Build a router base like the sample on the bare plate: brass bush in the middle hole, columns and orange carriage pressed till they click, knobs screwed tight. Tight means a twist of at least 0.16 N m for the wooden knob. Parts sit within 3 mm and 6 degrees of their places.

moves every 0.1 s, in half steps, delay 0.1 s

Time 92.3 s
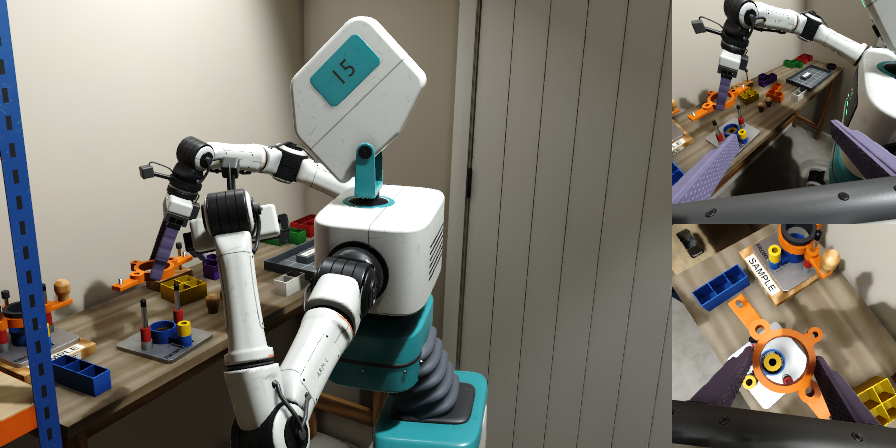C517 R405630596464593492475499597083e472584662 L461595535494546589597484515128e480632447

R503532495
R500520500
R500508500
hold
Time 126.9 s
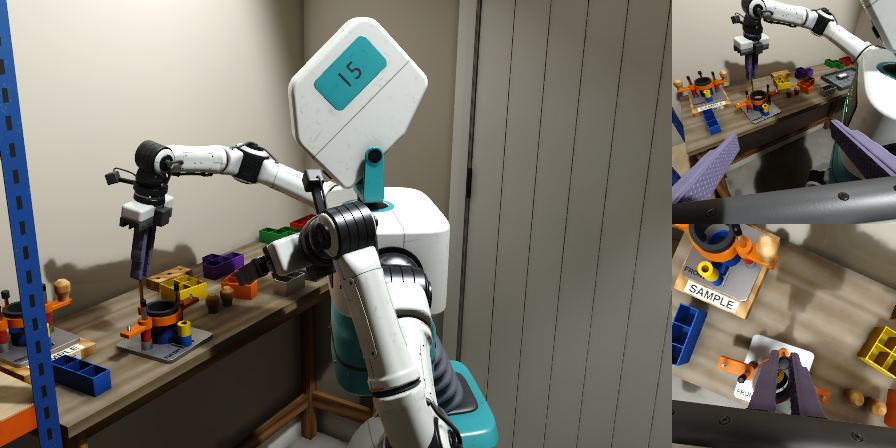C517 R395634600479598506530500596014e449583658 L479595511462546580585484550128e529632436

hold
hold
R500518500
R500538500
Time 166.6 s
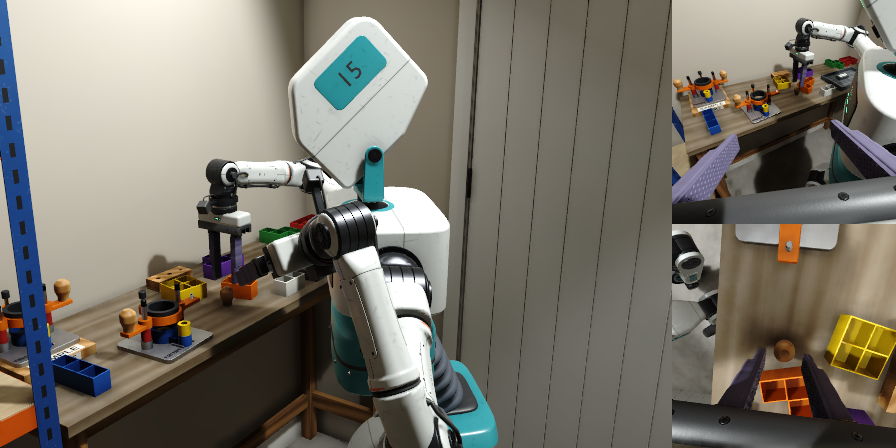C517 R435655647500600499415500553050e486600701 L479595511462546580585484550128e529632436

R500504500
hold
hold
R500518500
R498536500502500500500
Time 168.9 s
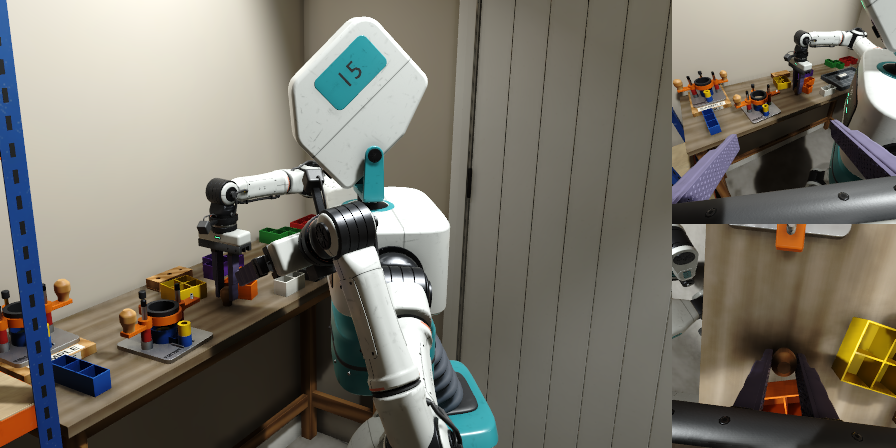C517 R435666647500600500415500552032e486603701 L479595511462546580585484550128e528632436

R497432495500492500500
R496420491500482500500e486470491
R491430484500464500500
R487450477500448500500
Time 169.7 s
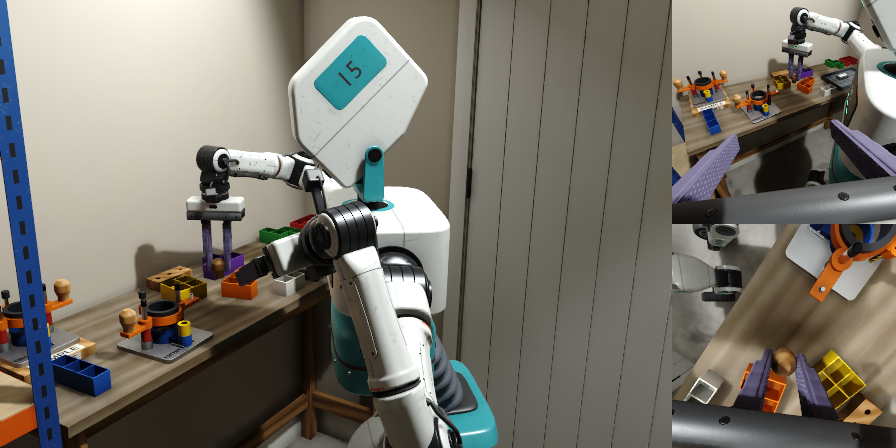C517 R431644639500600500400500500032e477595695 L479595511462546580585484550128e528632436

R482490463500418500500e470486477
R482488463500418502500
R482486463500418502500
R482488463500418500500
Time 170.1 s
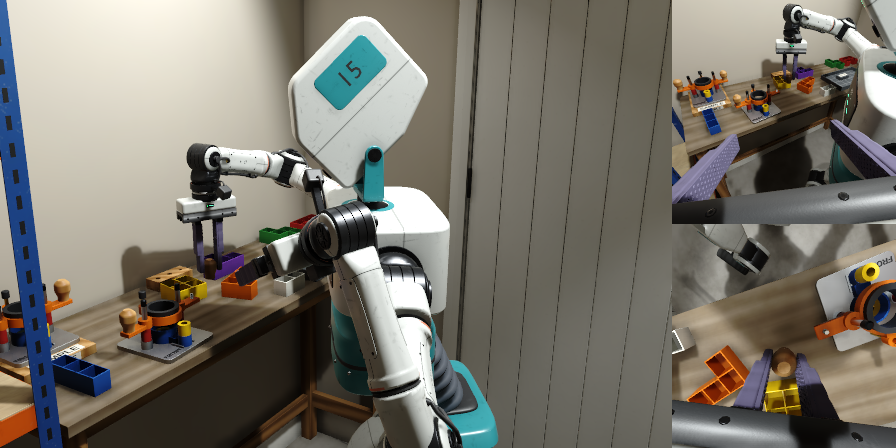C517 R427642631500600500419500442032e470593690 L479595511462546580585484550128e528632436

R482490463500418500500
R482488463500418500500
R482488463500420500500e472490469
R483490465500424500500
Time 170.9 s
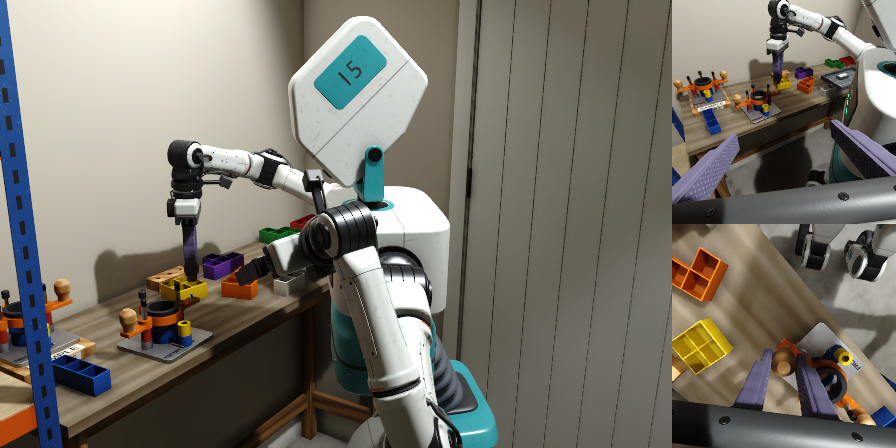C517 R420638617499600500515500401032e458592678 L479595511462546580585484550128e528632436

R498530498
R500520500
R500510500
hold
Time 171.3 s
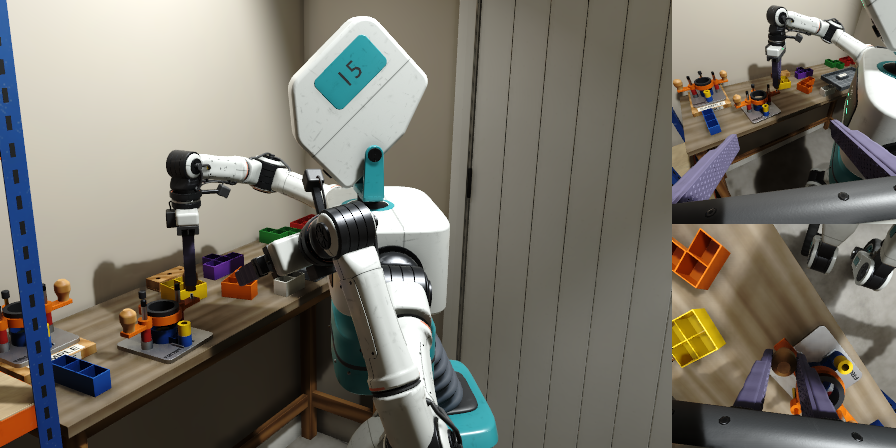C517 R419643616499600500523500403032e458594678 L479595511462546580585484550128e528632436

hold
hold
R500502500
R500506500500498500500
R500510502
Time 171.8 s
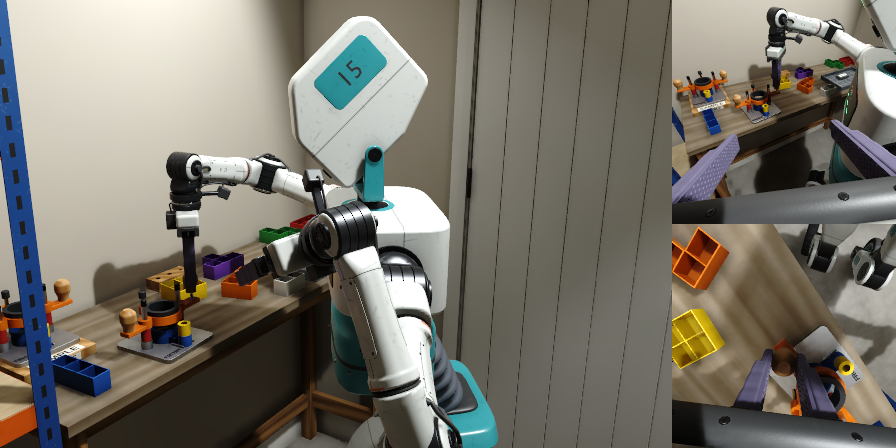C517 R419644616499600500522500403032e458594678 L479595511462546580585484550128e528632436

R500512502
R502512500
R500500500
hold
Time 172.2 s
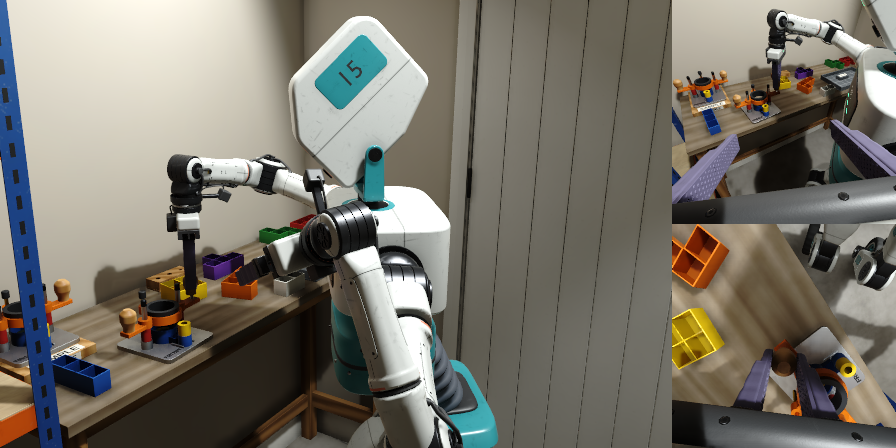C517 R419645616499600500523500403032e458595679 L479595511462546580585484550128e528632436

hold
hold
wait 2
R502494498
R502488498
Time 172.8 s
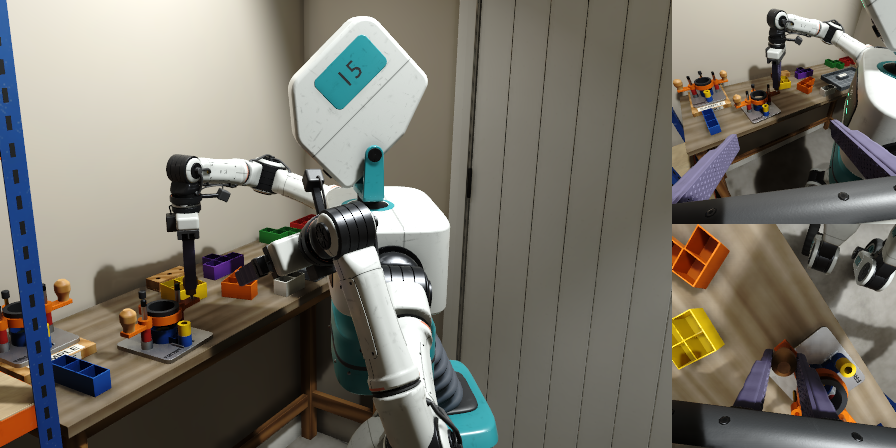C517 R419645616500600500523500403032e458595678 L479595511462546580585484550128e528632436

R500490500
hold
hold
hold
R500502500
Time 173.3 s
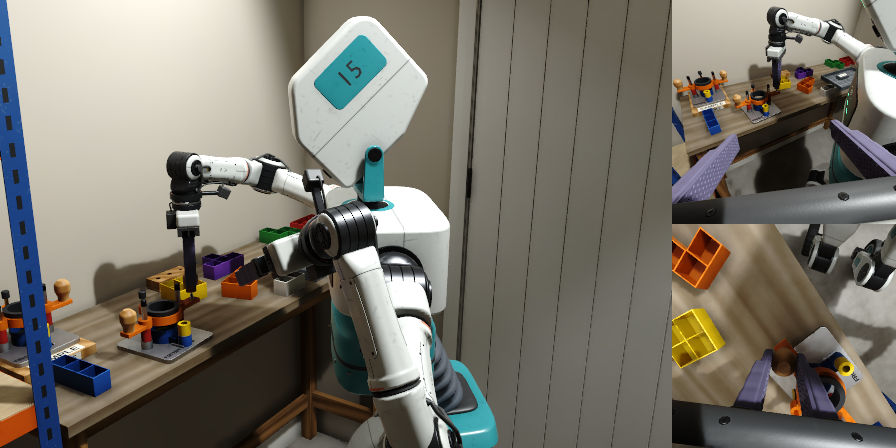C517 R419644616500600500523500403032e458595678 L479595511462546580585484550128e528632436

R498506500498502502500
R498510500
R500512500
R500512500
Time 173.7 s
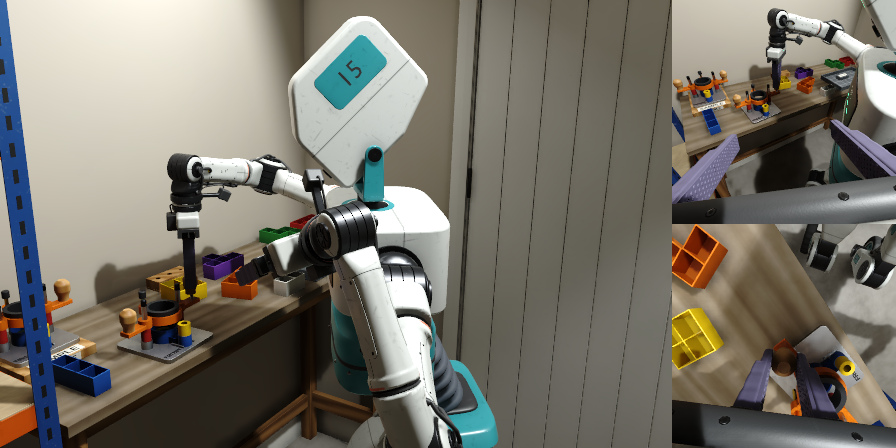C517 R419645616499600499522499403032e458595679 L479595511462546580585484550128e528632436

R500500500
hold
hold
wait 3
R500494500502500500500
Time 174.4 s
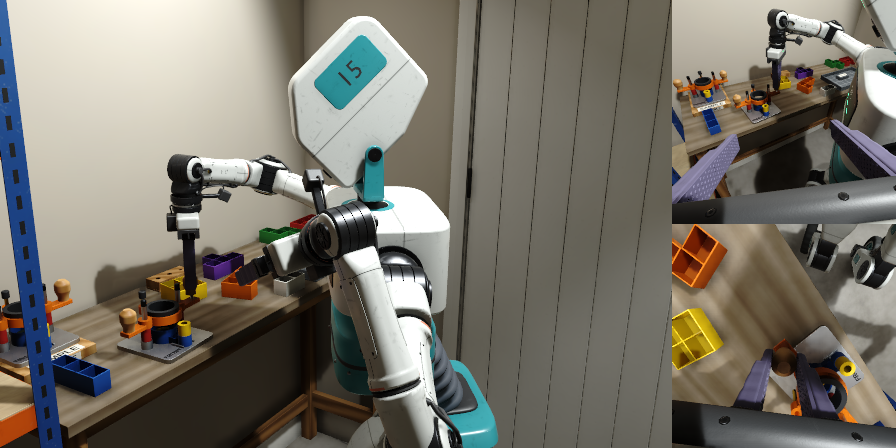C517 R419645616499600499522499403032e458596679 L479595511462546580585484550128e528632436

R500488500502500502500
R500490500
hold
hold
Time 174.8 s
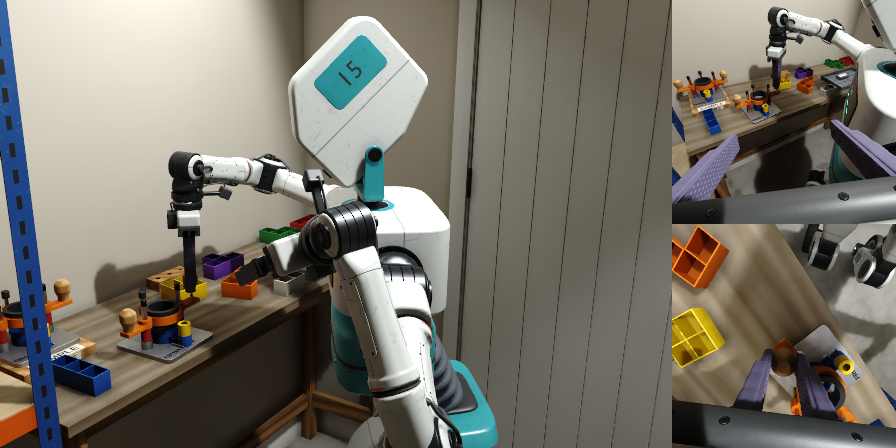C517 R419644616498600499522500403032e458595679 L479595511462546580585484550128e528632436

hold
R500504500500498498500
R502508500
R502512500
R500512500
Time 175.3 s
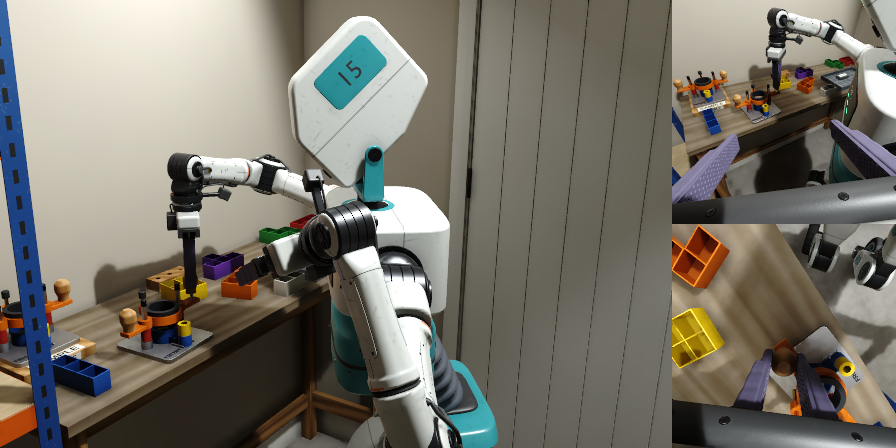C517 R419645616499600500523500403032e458595678 L479595511462546580585484550128e528632436

R500512500
R500512502
R500508502
R500504500
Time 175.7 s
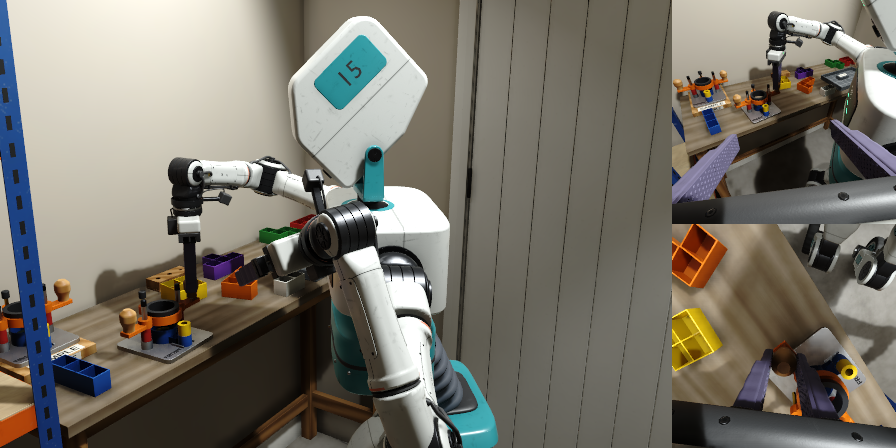C517 R419647616499600499523500403032e458596679 L479595511462546580585484550128e529632436

hold
hold
R498502500500544500507
R498502500500586500500
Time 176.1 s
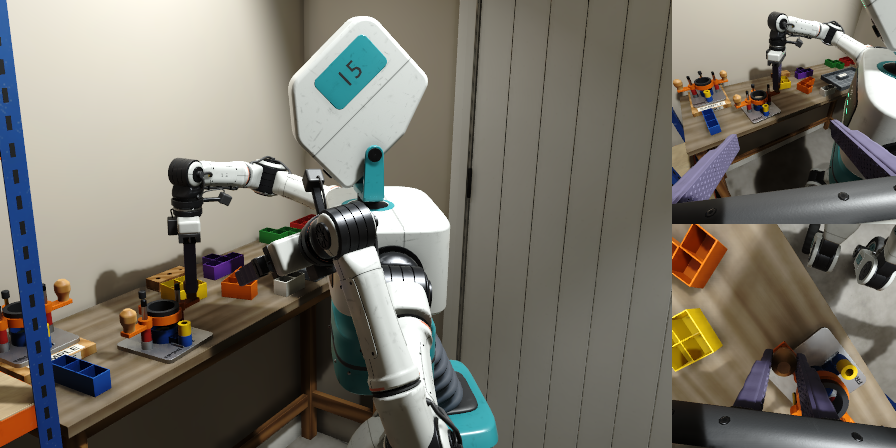C517 R419648616499600500519500402032e458596679 L479595511462546580585484550128e528632436

R500502500498602500500
R500502500498604500500e503492503
R500502500498604500500
R500502500498604500500
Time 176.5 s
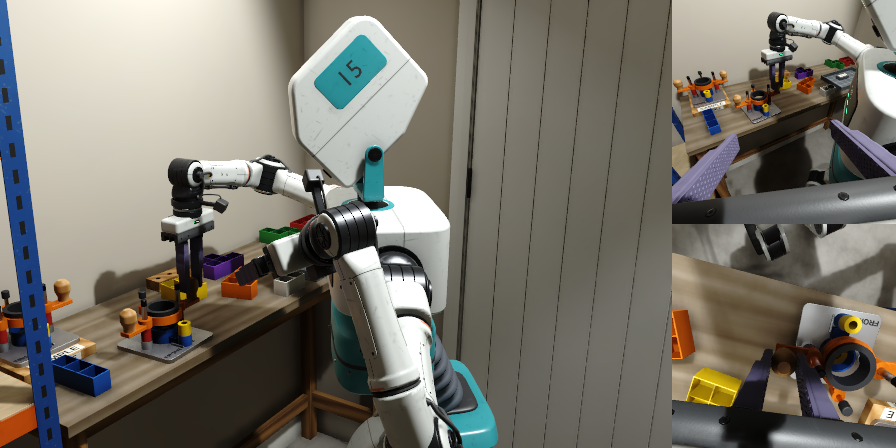C517 R419648616499600500446500416032e458595679 L479595511462546580585484550128e528632436

R498502500498602500500
R500502500498602500500e505490503
R500502500498604502500
R500502500498604502500
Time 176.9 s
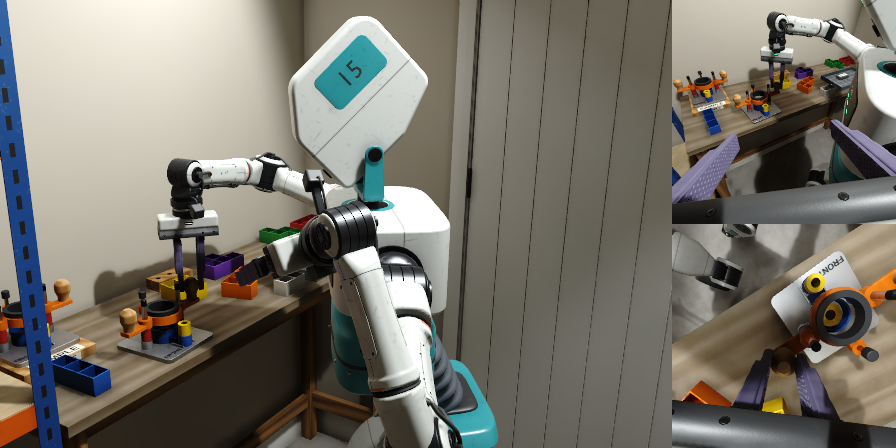C517 R419648616499600500402499478032e458594679 L479595511462546580585484550128e529632436

R500502500498604502500
R500502500498604502500
R500502500498602500500e505488503
R500502500498602500500
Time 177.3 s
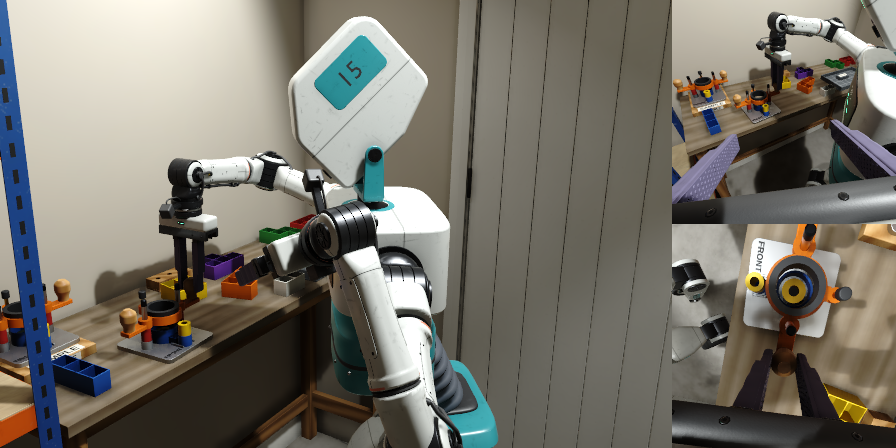C517 R419648616499600500415499553032e459593679 L479595511462546580585484550128e528632436

R500502500498604500500
R500502500498604500500
R500502500498604500500
R500502500498604500500
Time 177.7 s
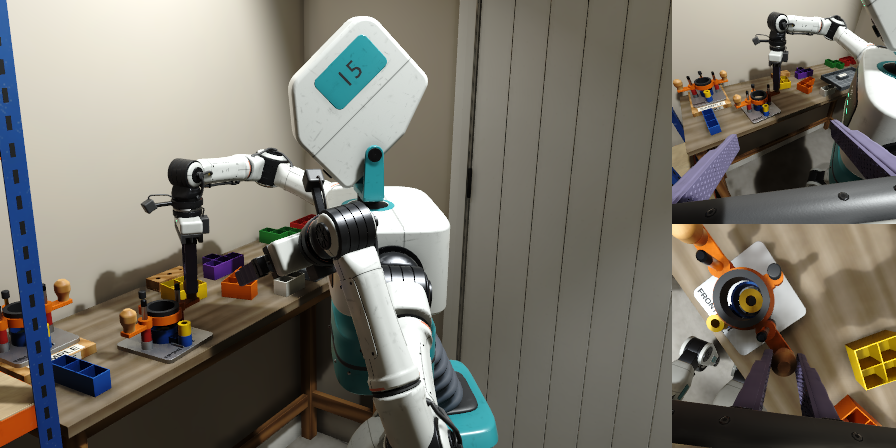C517 R419648616499600500477500597032e460590679 L479595511462546580585484550128e528632436

R500502500496602499500e506486501
R500502500496602499500
R500502500498604500500
R500502500498604500500
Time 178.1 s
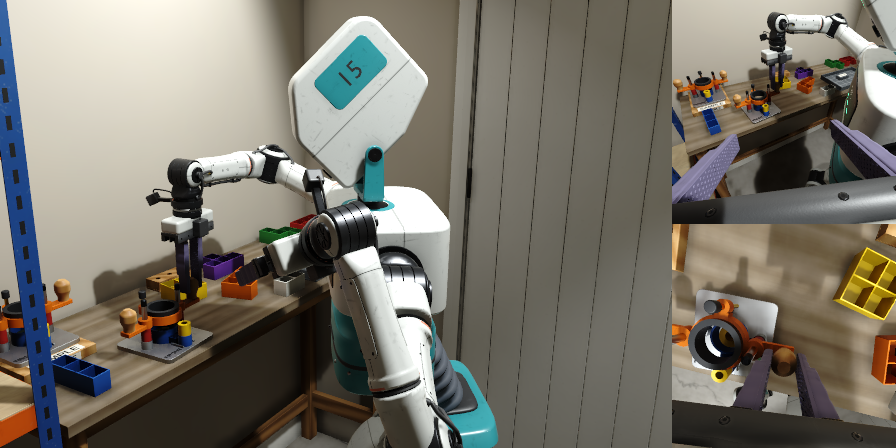C517 R419648616499600500552501585032e460588679 L479595511462546580585484550128e528632436

R500502500498604502500
R500502500498604502500
R500502500498604500500
R500502500498596500500e504486499
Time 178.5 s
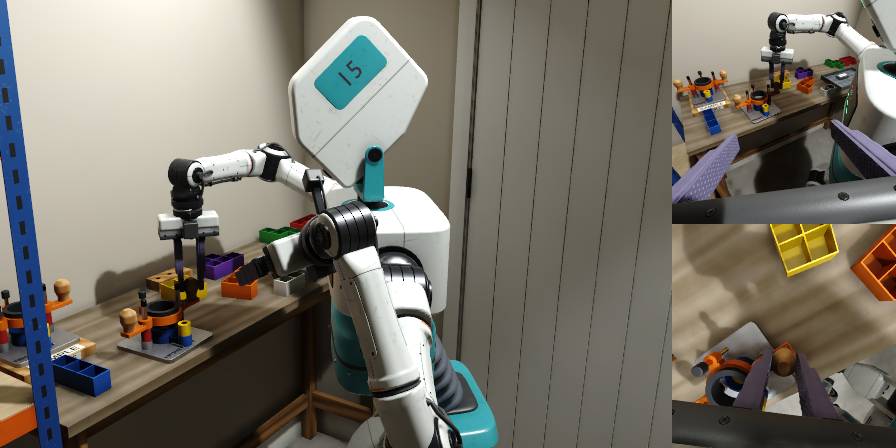C517 R419648616499600500597502524032e461587679 L479595511462546580585484550128e528632436

R500502500500560500500
hold
hold
hold
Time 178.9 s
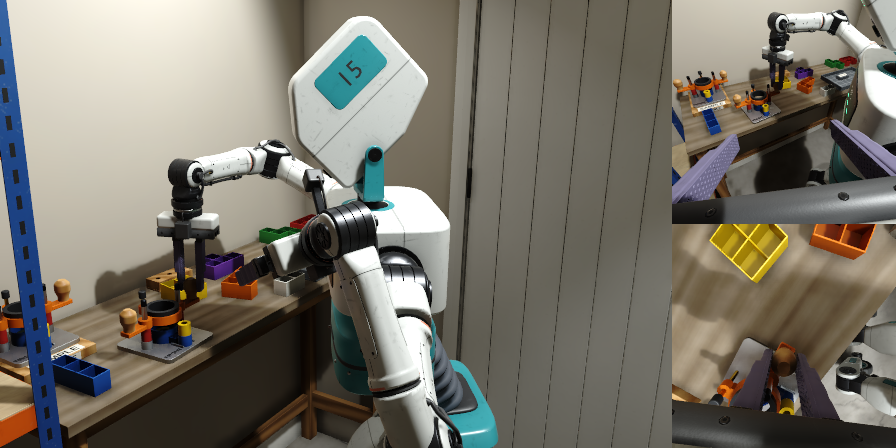C517 R419648616499600500599501487032e461585679 L479595511462546580585484550128e528632436

R500502500500500500510
R500502500500500500509
hold
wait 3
R500498500500476500500
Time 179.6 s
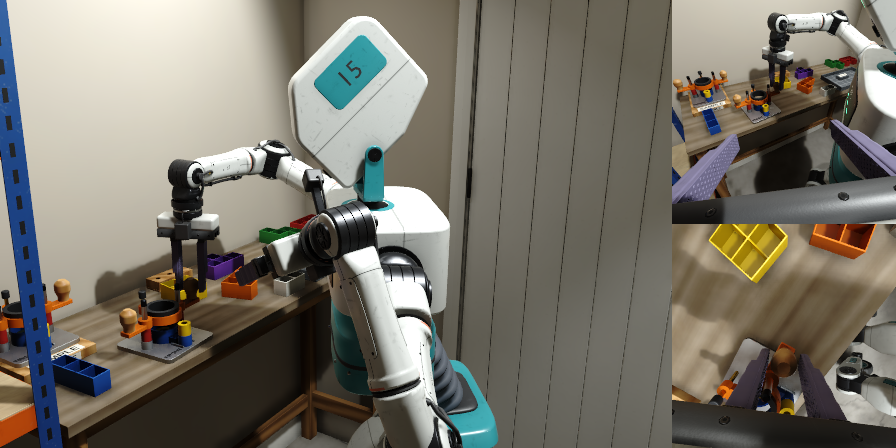C517 R419648616499600500599501487041e461585679 L479595511462546580585484550128e528632436

R500500500500434500500
R500500500500404500500
R498500500502396500500
R498500500502396500500
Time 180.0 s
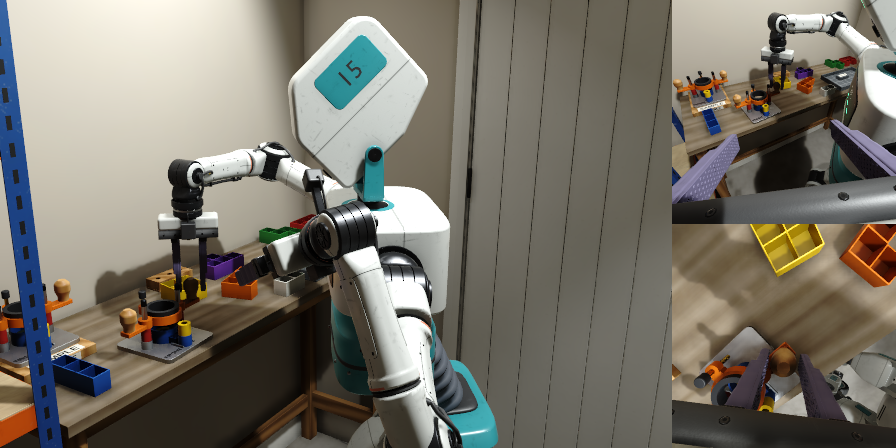C517 R419648616499600499596501529041e461587679 L479595511462546580585484550128e528632436

R500500500502396500500
R500500500500396502500e502504502
R500500500500396500500
R500500500502396500500
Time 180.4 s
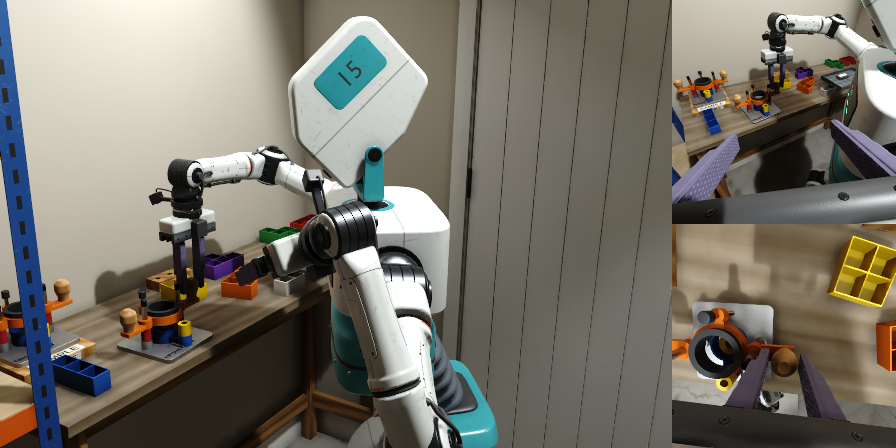C517 R419648616499600499547501588041e460589679 L479595511462546580585484550128e528632436

R500502500502396500500
R500500500502396500500
R500500500502396500500
R500500500500394500500e502500502
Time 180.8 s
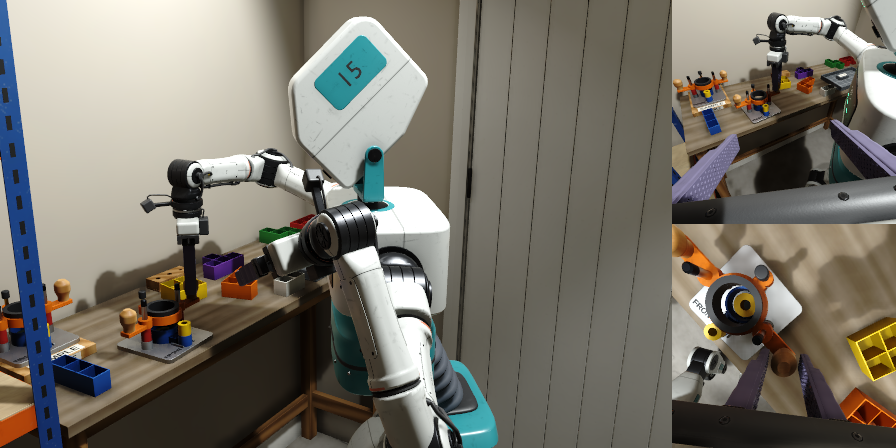C517 R419648616499600500470500596041e460591679 L479595511462546580585484550128e528632436

R502500500500394500500
R500498500502396500500
R500500500502396500500
R500500500500396500500
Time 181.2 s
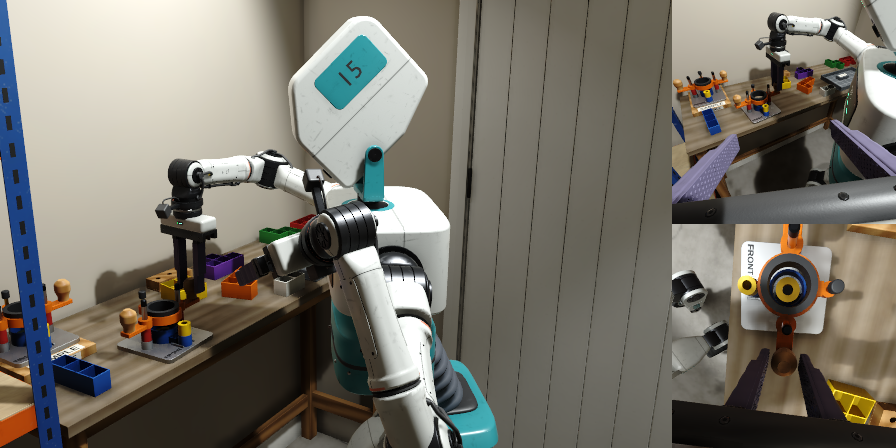C517 R419648616499600500411499546041e459592679 L479595511462546580585484550128e528632436

R500500500500396500500
R500502500502396500500
R500500500502396500500e500500500
R500500500502396500500
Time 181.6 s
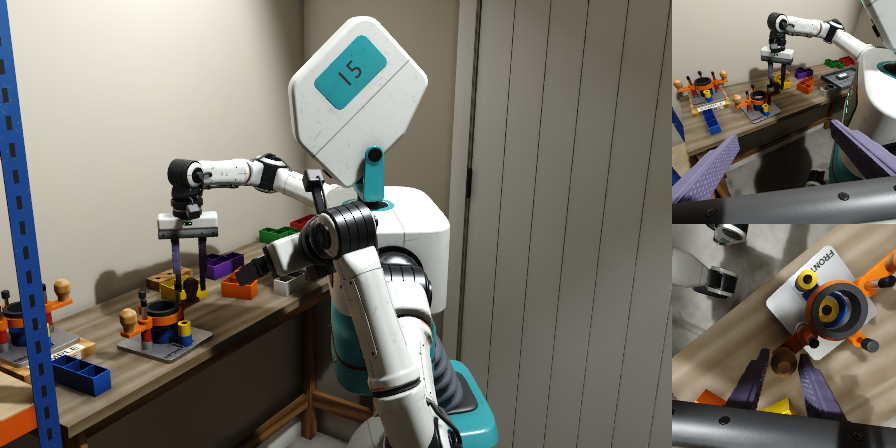C517 R419648616499600500405499469041e459595679 L479595511462546580585484550128e528632436

R500500500502396500500
R500500500502394500500
R500500500500394500500
R500500500500420500500
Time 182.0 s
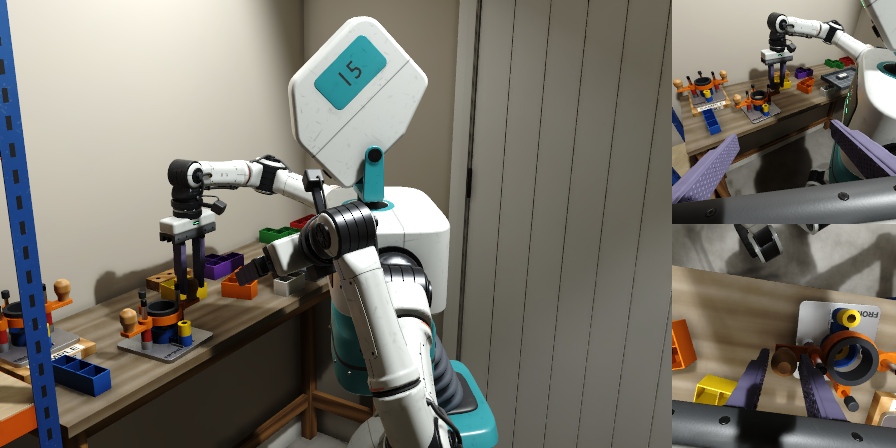C517 R419648616499600500455499411041e458596679 L479595511462546580585484550128e528632436

R500502500502462500500
R500500500
hold
R500500500500500500489
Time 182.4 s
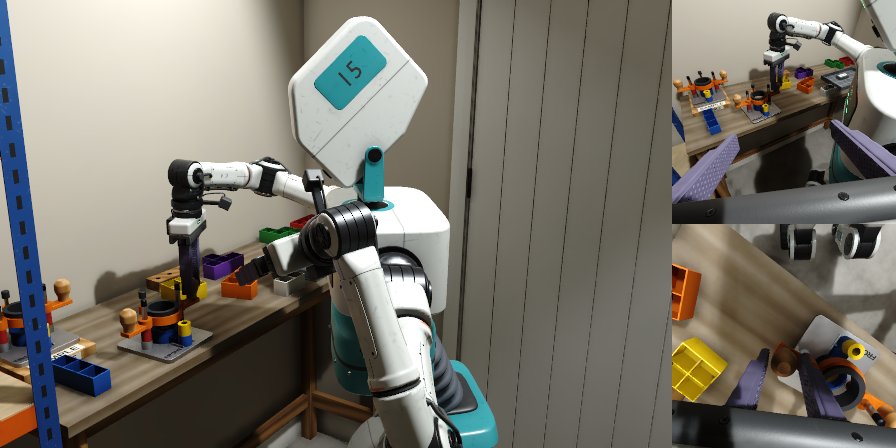C517 R419648616499600500491500400041e458597679 L479595511462546580585484550128e528632436

hold
hold
hold
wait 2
R500500500498524500500
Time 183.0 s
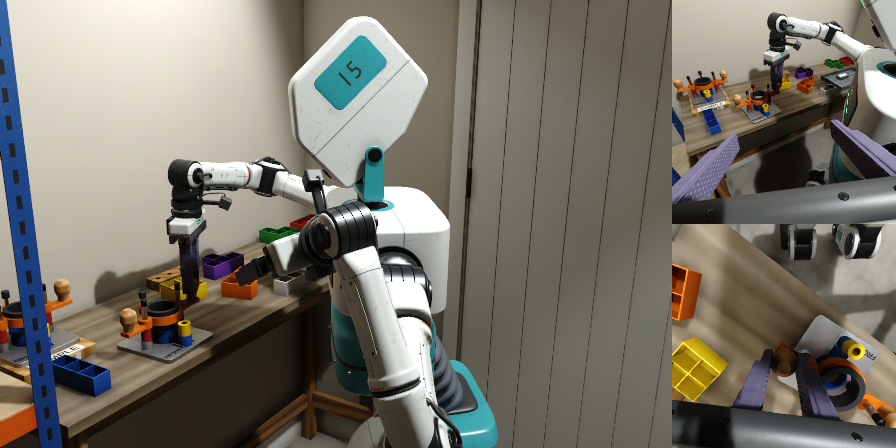C517 R419648616499600500491500400032e458597679 L479595511462546580585484550128e528632436

R500500500498566500500e503492503
R500500500498594500500
R500500500498604500500
R500500500498606500500
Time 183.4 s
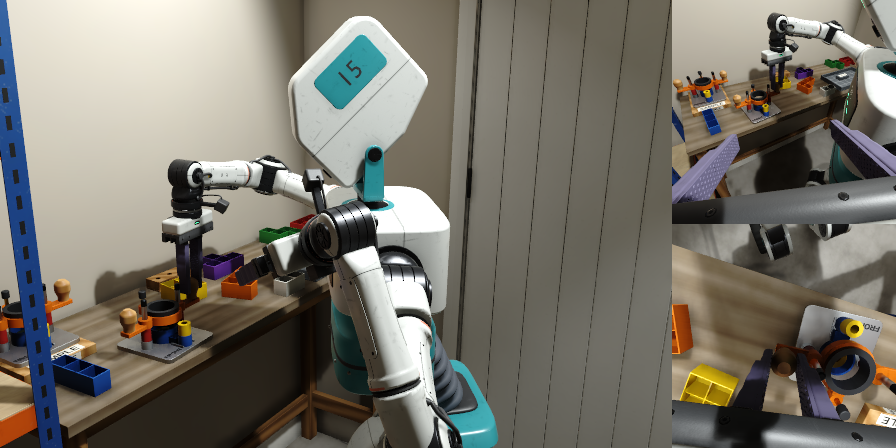C517 R419648616499600500451499413032e458595679 L479595511462546580585484550128e528632436

R500500500498604500500e504488501
R500500500498604500500
R500500500498606500500
R500500500498606500500
